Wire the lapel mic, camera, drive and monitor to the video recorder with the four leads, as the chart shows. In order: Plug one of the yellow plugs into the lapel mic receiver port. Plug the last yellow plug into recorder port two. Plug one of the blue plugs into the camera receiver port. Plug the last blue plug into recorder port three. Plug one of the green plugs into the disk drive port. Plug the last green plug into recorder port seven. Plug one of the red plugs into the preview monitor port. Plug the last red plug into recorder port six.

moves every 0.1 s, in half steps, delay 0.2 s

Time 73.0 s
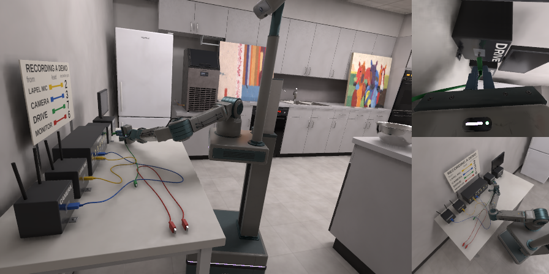C517 R367604570415513551482402495010e477565484

R498500501
R496500501500502500500
R493500500
R491500497
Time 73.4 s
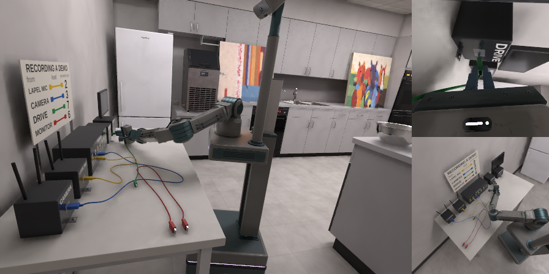C517 R367604570415512552483402495010e478567484

R489504498
R492508498498500497500
R492512498497498495500
R492514498494498492500
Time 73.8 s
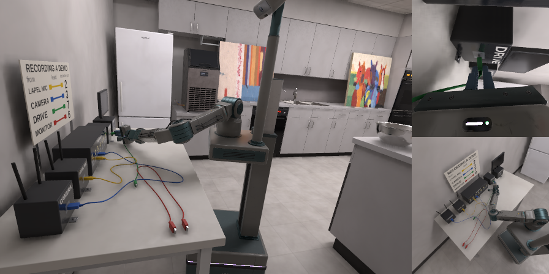C517 R365604569416512552483402495010e478568484

R489518498493498490500
R487520499494500487500
R486522497495500489500
R483520497496498491500
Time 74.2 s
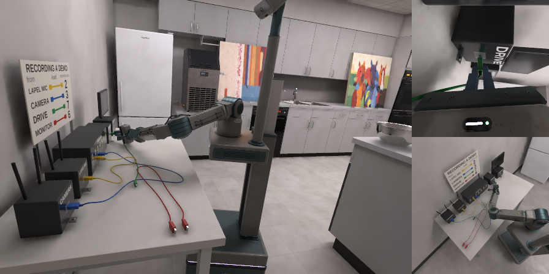C517 R365604569416517551480402499010e475563485

R482520498
R483518497
R482518495
hold
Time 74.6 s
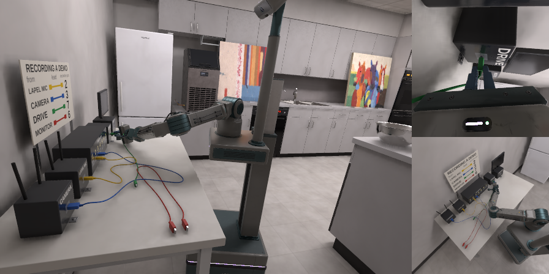C517 R365605569416519551478403501011e474560486

R489516498
hold
hold
R486516497
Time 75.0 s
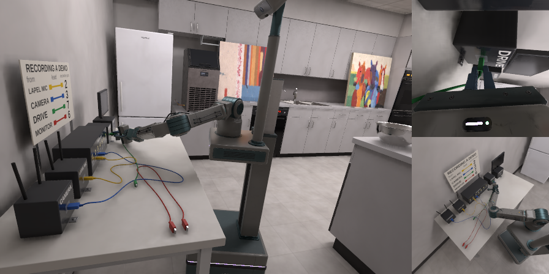C517 R364606569416520551478403501012e473561486

R483516497
hold
hold
R489516498
R497514499
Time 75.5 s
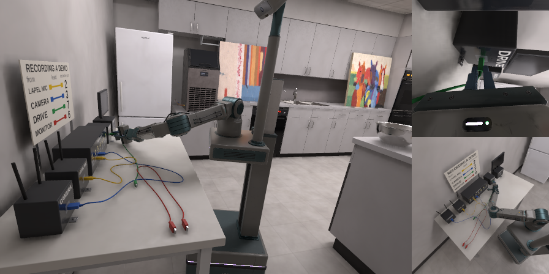C517 R364606569416520551478403501012e474561486

R503514501
R506514501
R507514503
hold
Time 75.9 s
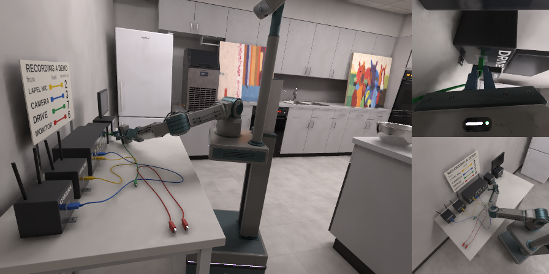C517 R364606569416519550478403501012e473560486

hold
R503510501
R500504500500502493510
R500502500498502497500
R500500500498500501511
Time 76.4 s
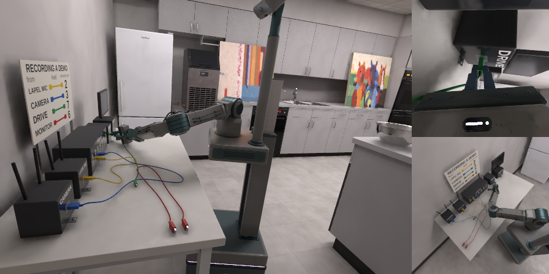C517 R364606569416520550478403500012e473559486

R500496500499500503500
R501498497
R507498478498500501500
R521490462496500501500
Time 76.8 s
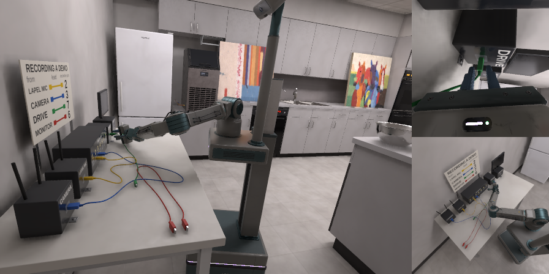C517 R364605569416520551478402501024e473559486

R539468465488502503500
R554448476478502507500
R562444466468498507500
R562456445463492503500
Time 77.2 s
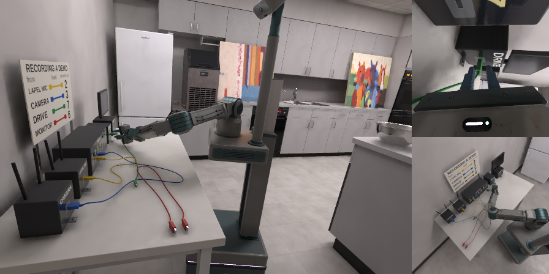C517 R368602563416521550479402506024e478554481

R556476422465486497500
R551494406466482492500
R545502398468480488500
R544504396468478485500
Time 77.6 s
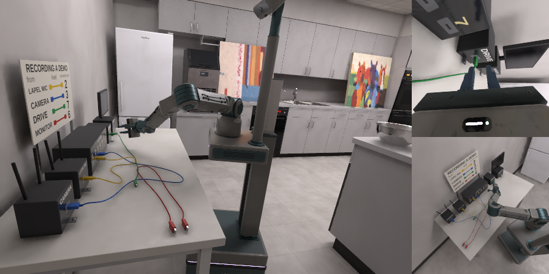C517 R381593552413530540480406528024e483524479

R546504395469478482500
R547502397469478482500
R548502396471478481500
R547504394472476480500
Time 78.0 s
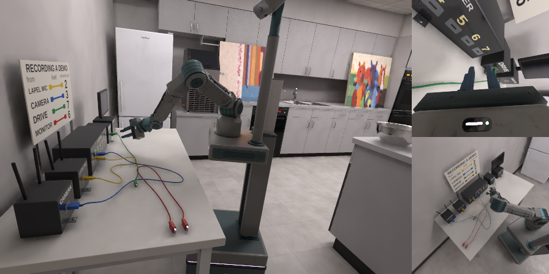C517 R391594530413546517466417545024e489501485

R548504396473476477500
R548502396473476477500
R549502397475476476500
R549502397476476475500
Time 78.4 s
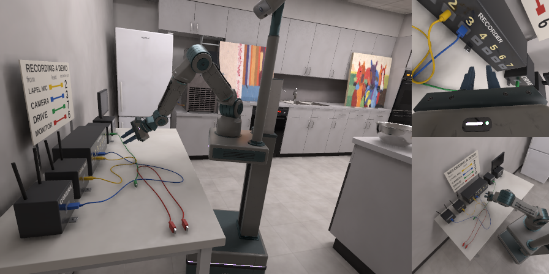C517 R402594507420559492447434553024e493485495

R549502397477476472500
R551502396478476471500
R551500396481476472500
R552500398483474471500
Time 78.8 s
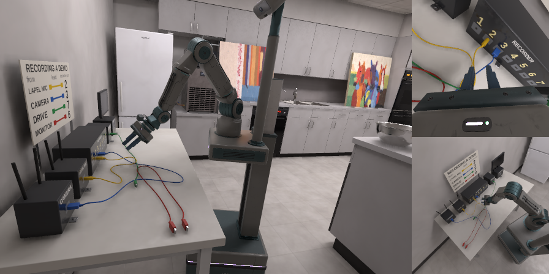C517 R413595485435569468427455552024e492476507

R552502401485474469500
R548506403485476469497e439520567
R543514406487478470497e425540564
R536522414491480475500e414560562
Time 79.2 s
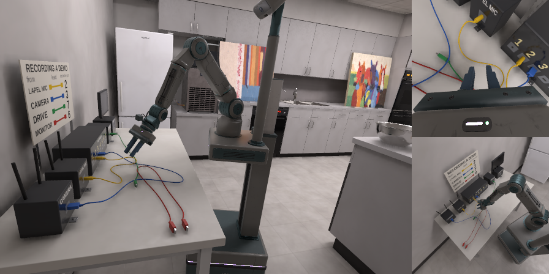C517 R425595463458575449412479541024e485474519

R517530436492486484500e429560538
R506534458494494492500e454550507
R501524480498498497500e478528496
Re492510498
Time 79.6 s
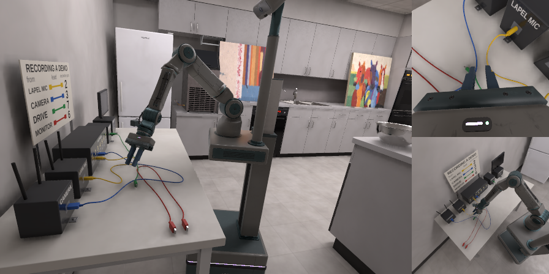C517 R433599445479577439404498529021e471484529

R499500503
hold
R499504496
R498520479499506498500
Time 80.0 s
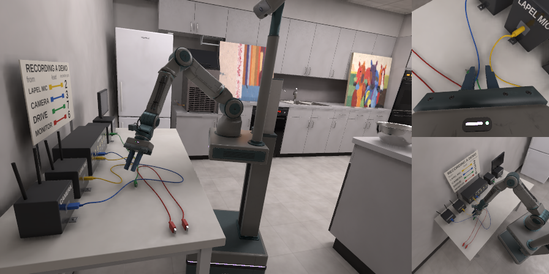C517 R433601443481577439404499529021e468488528

R496536462499512498500
R496544457500510500500
R495548467500508500500
R495544482
